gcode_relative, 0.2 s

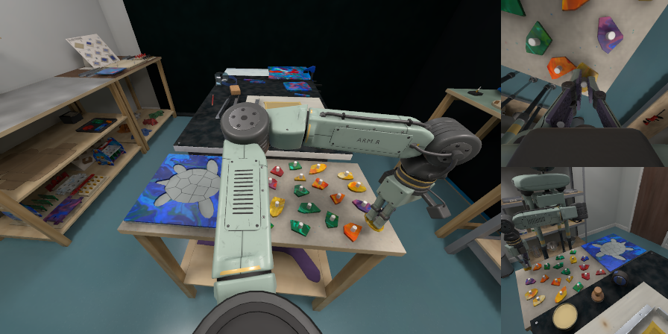R 543 -317 65, 0 0 -100, 41 -91 0, 9. Base. Camera 239 7 495, 74 6 -67, 9 -100 0

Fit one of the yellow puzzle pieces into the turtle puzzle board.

G91 G1 X3.4 Y50.3 Z8.0 A-0.1 B-0.1 C-2.6 S6.8
